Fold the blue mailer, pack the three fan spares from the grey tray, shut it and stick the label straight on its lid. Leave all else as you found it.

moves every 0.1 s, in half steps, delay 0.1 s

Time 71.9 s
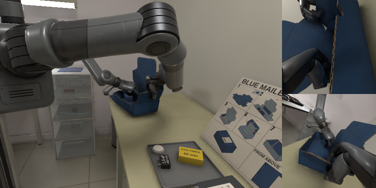C518 R511576460494599516467483593000t517527608i524543604m506545564r486543556e505498354 L491591511543575550410530532000t511463606i524451609m506455564r486457557e388504522

hold
hold
Rt501505497i500499500
R498508510t500503498
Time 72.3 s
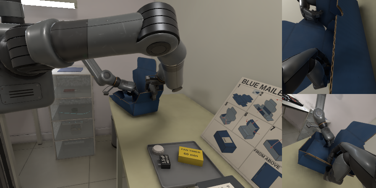C518 R511576461494598516467483593000t517527609i524543605m506545564r486543556e505498354 L491591511543575550410530532000t512463606i524451609m506455564r486457557e387504522

R503508505t500500499i500500501 L497524495
R505506497t500499500i500501501
R511504490t500498500i500502501 L497524495
R514504482t500498499i500503500
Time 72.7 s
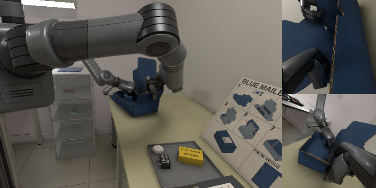C518 R512576460493598516467483593003t517525609i524543606m506545564r486543556e505498354 L491591511543576550410530532000t511463606i524451609m506455564r486457557e387504522

R517502476t500497499i500503501
R518500474t500493499i501515502m500499504r500498504 L500522496
R518500474t500487501i502524503m500498507r500497506
R518498474t500481509i502527502m500498508r500498507
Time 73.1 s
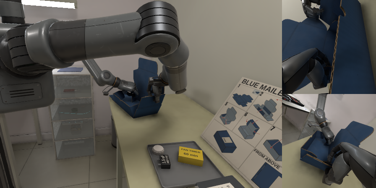C518 R515576455494599516467483593014t517518609i524553607m506544566r487542558e505498350 L491592511542576550410530532000t511463606i524451609m506455564r486457557e387504522

R517492476501500502500t500482510i502520501m500500506r500499506e495490480
R518486474511500504500t500493507m500501504r500500504
R522484472520500508500t500502502m500501503r500500503
R523484469525500510500
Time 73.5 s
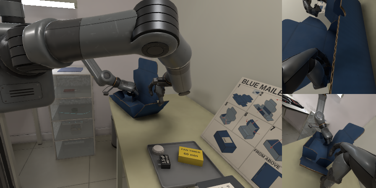C518 R518573449492597521467477592043t517501619i527577609m506544573r487540565e504498344 L491592511543576550410530532000t511463606i524451609m506455564r486457557e388504522

R525482468527500509500t500504500
R523482469525500510500t500503498
R521484474524500509500t500504496
R514492487516500506500t500504495 L496522497
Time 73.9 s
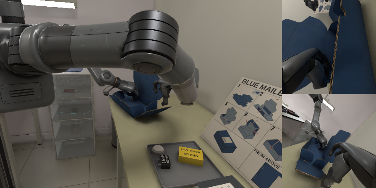C518 R522568443485591540470458585038t517507618i527577609m506544575r487540567e502504333 L491592511543576550410530532000t511463606i524451609m506455564r486457557e388504522

Rt500504496
Rt500504496
Rt500504495
Rt500504495
